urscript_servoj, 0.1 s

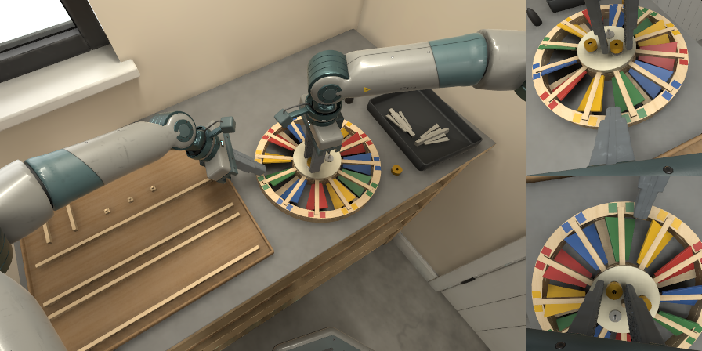R joints 98 25 -102 97 -84 80 163, 613 -85 923, 0 0 -100, 100 -3 0, 33. L joints 98 33 -115 93 129 -41 124, 639 43 904, -3 -62 -79, -100 5 0, 0. Torso joints 673. Base. Camera 248 128 1549, 50 -12 -86, -28 -96 -3
servoj([1.7101, 0.4298, -1.7854, 1.6938, -1.4662, 1.3988, 2.8454]) # right
rq_move(189) # right
servoj([1.7146, 0.5783, -2.0158, 1.6208, 2.2547, -0.7154, 2.1689]) # left
rq_move(255) # left
set_torso([0.673])
set_base([0.000, 0.000, 0.0000])

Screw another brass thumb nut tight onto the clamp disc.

servoj([1.7101, 0.4288, -1.7851, 1.6908, -1.4647, 1.4004, 2.8415]) # right
rq_move(179) # right
servoj([1.7122, 0.5753, -2.0195, 1.6187, 2.2524, -0.7160, 2.1700]) # left
set_base([0.000, 0.000, -0.0003])
